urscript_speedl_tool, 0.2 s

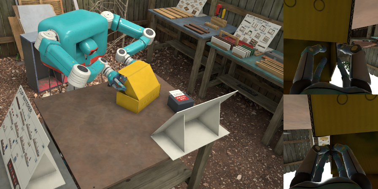R -20 818 1292, 75 34 -57, 60 -72 35, 2, tips 0 -8 123, 8 0 122, 0 8 123, -8 0 123. L 105 820 1473, 81 35 -48, 10 72 69, 41, tips 0 31 123, 24 0 123, 0 -23 123, -24 0 123. Base. Camera 1706, 5 55 83, 100 -9 0

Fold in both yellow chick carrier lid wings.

speedl(in_tool([0.000, 0.000, 0.000, 0.00, 0.00, 0.00]), a=5) # right
rq_move(255) # right
set_thumb([0.000, 0.000, 0.000]) # right
set_index([0.000, 0.000, 0.000]) # right
set_middle([0.000, 0.000, 0.000]) # right
set_ring([0.000, 0.000, 0.000]) # right
speedl(in_tool([-0.002, 0.003, -0.008, 0.00, 0.00, 0.00]), a=5) # left
rq_move(183) # left
set_thumb([0.000, -0.034, 0.000]) # left
set_index([0.000, 0.000, 0.000]) # left
set_middle([0.000, 0.000, 0.000]) # left
set_ring([0.000, 0.000, 0.000]) # left
set_base([0.000, 0.000, 0.00])
